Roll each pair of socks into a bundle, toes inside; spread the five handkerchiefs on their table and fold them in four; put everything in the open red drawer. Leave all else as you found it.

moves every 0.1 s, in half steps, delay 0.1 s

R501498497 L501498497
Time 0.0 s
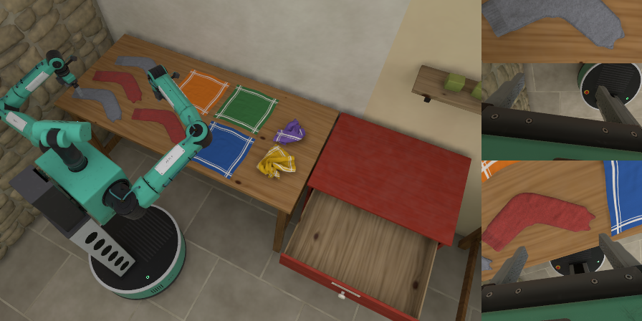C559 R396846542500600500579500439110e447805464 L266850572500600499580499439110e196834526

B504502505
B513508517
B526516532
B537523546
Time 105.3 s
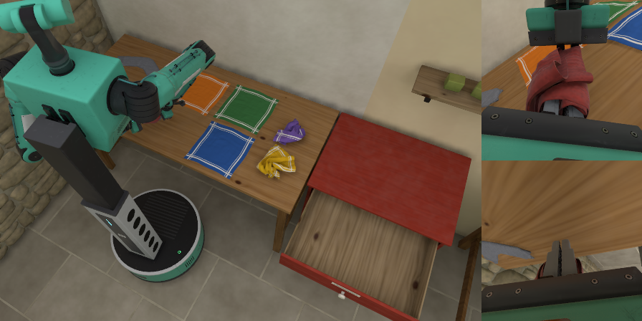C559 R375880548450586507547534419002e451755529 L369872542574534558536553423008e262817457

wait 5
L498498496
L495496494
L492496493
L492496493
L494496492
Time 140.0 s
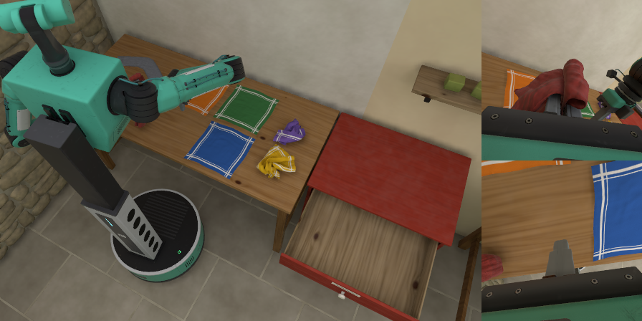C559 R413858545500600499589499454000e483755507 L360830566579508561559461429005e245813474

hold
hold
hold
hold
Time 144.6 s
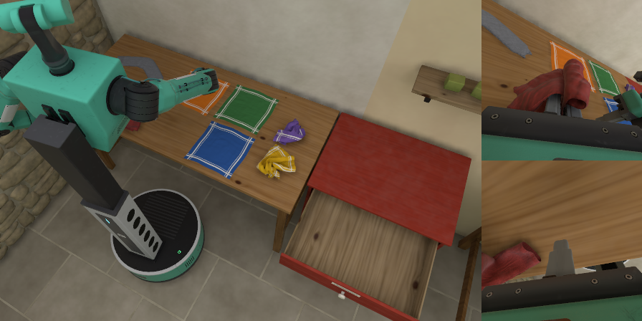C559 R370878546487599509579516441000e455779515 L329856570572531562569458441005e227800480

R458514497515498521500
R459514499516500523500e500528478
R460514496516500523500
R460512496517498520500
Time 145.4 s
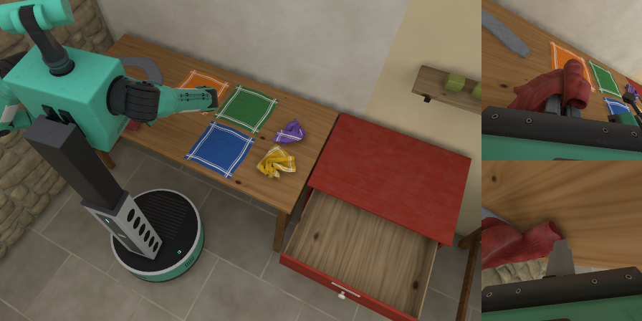C559 R353884546458586529570551450000e454794503 L329856570572531562569458441005e227800480

R495500498505500504500
R500498500
hold
R496500500
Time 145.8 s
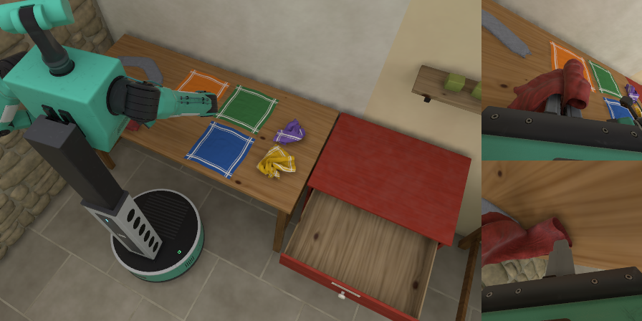C559 R350885546453582533567557453000e453797499 L329856570572531562569458441005e227800480

R469506509
R441514521
R433518523
R440520519
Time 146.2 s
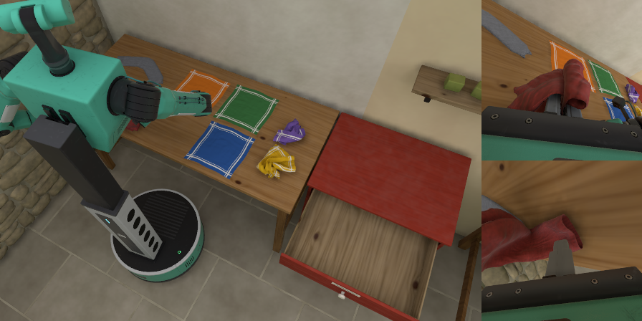C559 R341887549453582533567557453000e446799501 L329856570572531562569458441005e227800480

R456518516
R471516510
R482516505
R490516503
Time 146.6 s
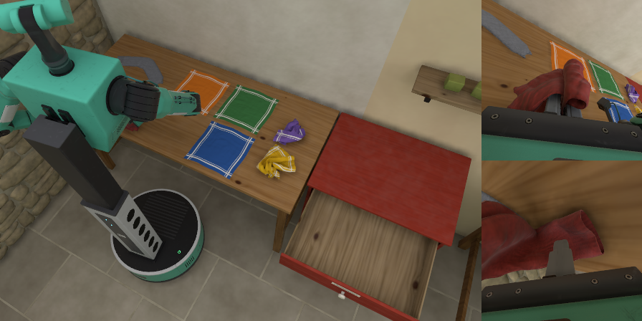C559 R332892553453582533567557453000e434801504 L329856570572531562569458441005e227800480

R496518502 L498496496
R496516500 L493492495
R497516499 L490490494
R500514500 L489488492
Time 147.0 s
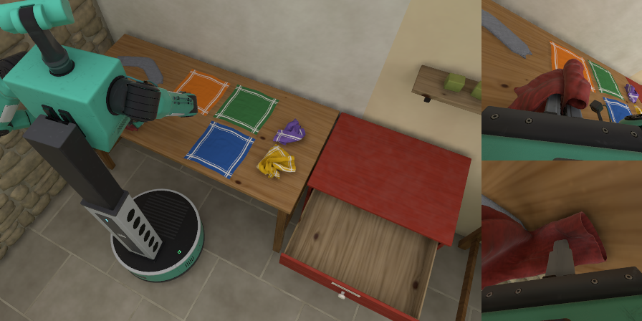C559 R331896553453582533567557453000e430803503 L328856570572531562569458441005e226799479

R499508498 L489486492502500499500
L489486492503500496500
L490484494503500496500
L490482494504500498500
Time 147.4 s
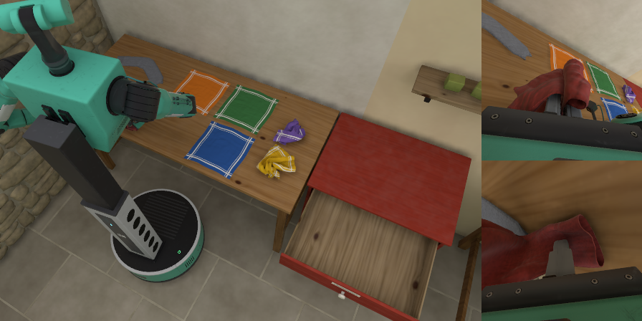C559 R331897553453582533567557453000e429803503 L326853568572530562569458441005e223797479

L492480493505500497500
L492478493
L493476495503500496500
L493478495503500496500
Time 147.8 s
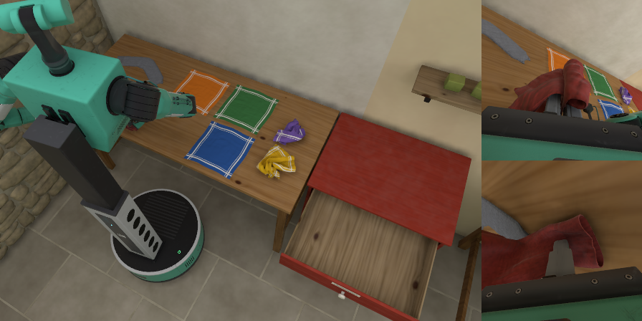C559 R331897553453582533567557453000e429803503 L324849568573527563568458440005e221794478

L495486496504500498500
L498492496
L501496497
hold
hold
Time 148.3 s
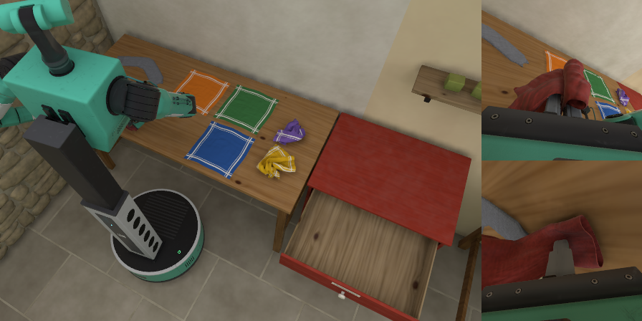C559 R331897554453582533567557453000e429803503 L322847567573524563567457439005e219792478

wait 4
L501498497500500500509
hold
L501498497500500500509
hold
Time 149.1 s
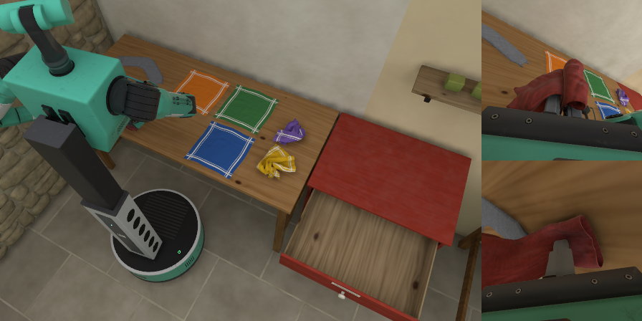C559 R331897554453582533567557453000e429803503 L322847567574524563567457439006e219792478

L501496497501500502509
L501494497
L499492498
L497490499
L497488499
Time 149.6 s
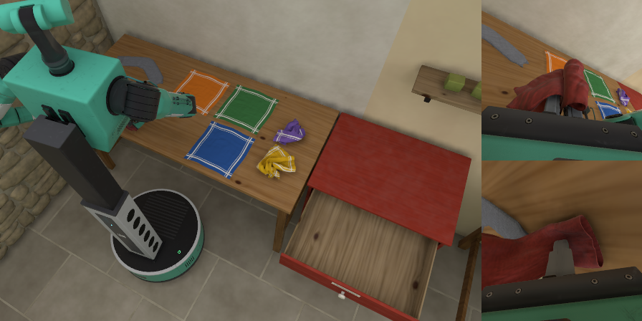C559 R331897554453582533567557453000e429803503 L322846567573524563567458439006e219792478

L499486498
L499484498
R503502496 L497484499
L497482499
